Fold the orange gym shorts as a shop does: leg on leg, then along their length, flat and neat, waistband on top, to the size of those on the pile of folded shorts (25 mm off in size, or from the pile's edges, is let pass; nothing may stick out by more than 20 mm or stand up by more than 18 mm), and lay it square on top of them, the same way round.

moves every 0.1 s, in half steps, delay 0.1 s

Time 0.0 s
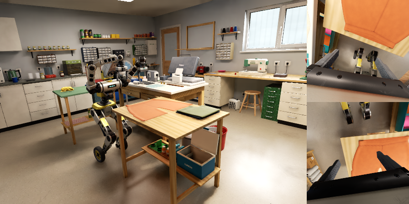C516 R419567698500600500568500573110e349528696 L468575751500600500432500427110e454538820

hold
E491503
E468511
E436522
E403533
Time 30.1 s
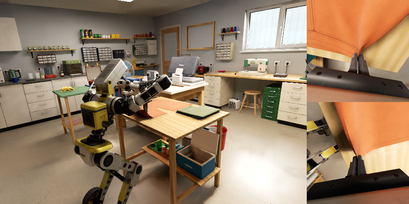C516 R479618600503600503581496559003e513549537 L432627703504600503422505437005e362567676

R519444515502500496500 L512468509503500498500
R522444516 L513468510505500496490e508482494
R525444519500500497500 L514468512505500496500
R527444522502500496500 L515470513502500496500
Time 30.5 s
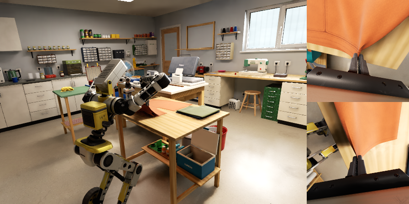C516 R484605603504600504581494559003e512546536 L434619705507600505423508437005e364564675

R530448523 L517470515502500496500
R532448526503500498500 L518470514505500496500
R535450529502500496500 L519470515505500496500
R536452528502502496500e487484515 L521472517504500495500
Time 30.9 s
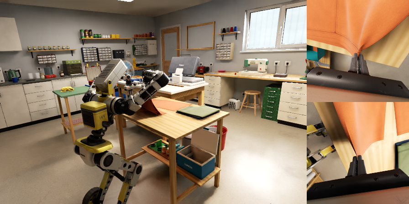C516 R490593609506600506580492559003e510544539 L438613708509599507423512437005e368562675

R537454529502502496500 L521474517
R539456531503500498500 L521476517503500498500
R540462533503500498500 L522478519505500496500
R540466533502500496500 L523480520505500496500
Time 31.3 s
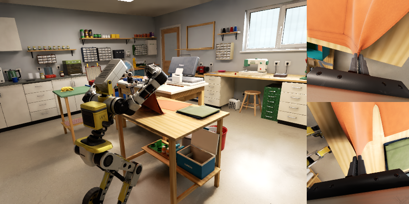C516 R499583616508599507580489558003e508542543 L443607712512599509423515438005e373562674

R540466533502500496500 L523480520505500496500
R540470533502500496500 L523484517504500495500
R540476533503500498500 L523486517
R539478531503500498500e489494528 L522488519503500498500
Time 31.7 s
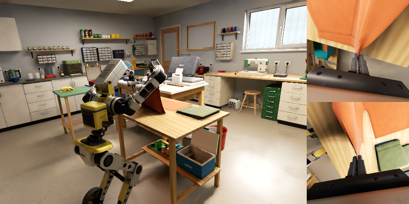C516 R508576623510599508580487558003e506542550 L448603716515598512424519438005e380562673

R537480529502500496500 L522488519503500498500
R535482529502500496500 L521490517503500498500
R533488527503500498500 L519492515503500498500
R532490526503500498500 L518494514503500498500
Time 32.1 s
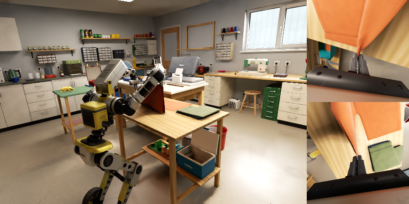C516 R516572630512599510580485558003e504541557 L453601720517598513424521439005e387563671

R527490522 L515494513503500498500
R523492517500500497500 L514496512
R516496511 L508498507502498499500
hold
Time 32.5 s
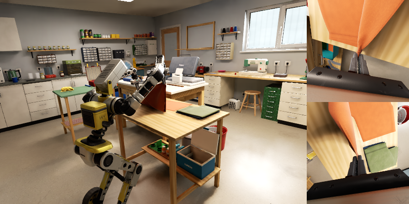C516 R522570634513599511580483558003e503542562 L456600723518597515424523439005e393564669

hold
hold
hold
hold
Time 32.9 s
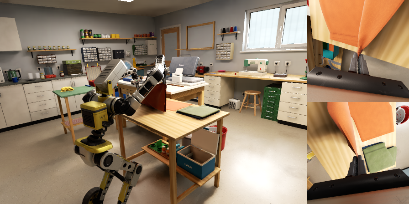C516 R522570634514598511580483558003e503542562 L456600723518597515425524439005e392564669

hold
R499500498
hold
hold
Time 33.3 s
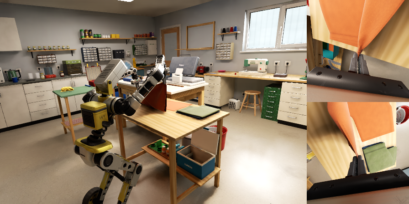C516 R522571634514598511580483558003e503542562 L456600723518597515425524439005e392564669

hold
hold
hold
hold
